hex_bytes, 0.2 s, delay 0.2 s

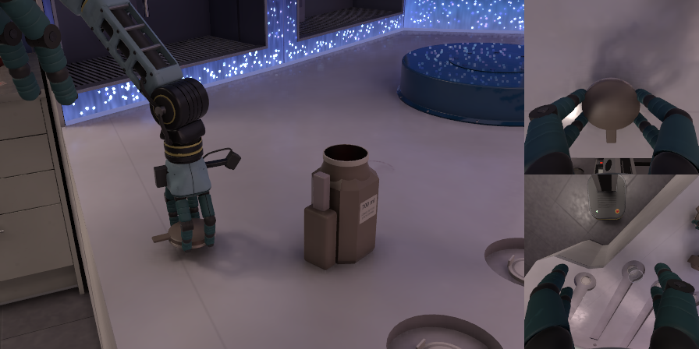R -199 122 374, 0 100 0, 39 0 92, 112, tips 19 -66 131, 19 66 131, -19 66 131, -19 -66 131. L -132 484 823, 0 100 0, 38 0 -93, 61, tips 20 37 130, 19 -40 131, -19 -39 131, -19 38 131. Camera 517, -1 42 91, 100 3 0

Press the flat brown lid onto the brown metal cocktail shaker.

8037FB7FF80080080000080080080080080080080080080080080080095D8D8646800800800955800800800800800800800800800800800800
